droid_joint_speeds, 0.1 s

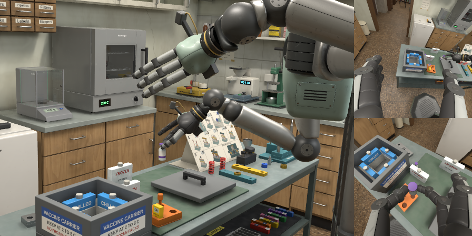R joints -10 -4 -6 129 -16 -75 93, 522 -128 267, 68 19 -71, 29 -96 2, 15, tips 0 -18 144, 23 85 142, 0 15 146, -23 85 142. L joints 91 129 -68 142 -43 27 -166, 380 381 567, 73 -45 -52, -44 -89 14, 126, tips 0 76 145, 23 -74 147, 0 -74 147, -23 -74 147. Torso joints 919. Base. Camera 113 1327 678, 24 -95 -20, -97 -25 5

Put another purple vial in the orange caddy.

[0.01, 0.06, 0.52, -0.61, -1.27, 0.71, 0.48, 1.00, 0.000, 0.010, -0.005, 0.000, -0.012, 0.003, 0.000, -0.013, -0.005, 0.000, -0.012, 0.003, 0.00, 0.00, 0.00, 0.03, 0.00, -0.03, 0.02, 0.00, 0.000, 0.000, 0.000, 0.000, 0.000, 0.000, 0.000, 0.000, 0.000, 0.000, 0.000, 0.000, 0.006, 0.000, 0.000, 0.00]
